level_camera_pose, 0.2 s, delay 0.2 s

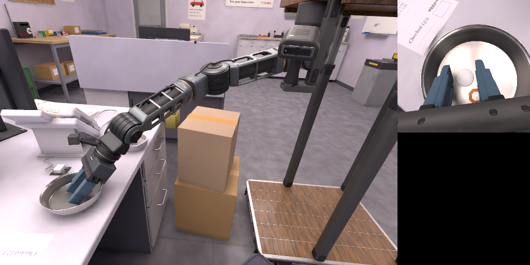R -317 419 395, -58 69 -42, -58 1 81, 37. Camera 452, 2 48 88, 100 -4 0
R421605349442569458442501581037

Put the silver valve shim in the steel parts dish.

R423592350442570458442501581077
